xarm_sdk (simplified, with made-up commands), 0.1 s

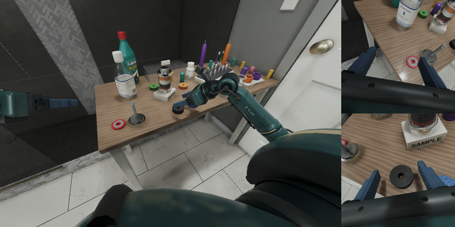R 487 -241 67, 63 49 -60, 60 -80 -2, 75. L 491 167 172, 67 -48 -56, -57 -82 1, 84. Base. Head -23 42. Camera 107 -32 371, 69 -29 -67, -38 -92 0
right.set_servo_cartesian([486.9, -241.2, 66.5, -178.4, -53.4, 35.9])
right.set_gripper_position(580)
left.set_servo_cartesian([490.5, 167.4, 171.8, 178.8, -55.7, -33.9])
left.set_gripper_position(649)
base.move(0.0, 0.0, 0.0)
head.move(-22.6, 41.9)

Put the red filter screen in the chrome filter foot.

right.set_servo_cartesian([487.6, -241.2, 65.2, -178.5, -53.3, 36.0])
left.set_servo_cartesian([495.5, 126.7, 131.4, 178.7, -55.7, -40.9])
base.move(-0.1, -0.1, 0.0)
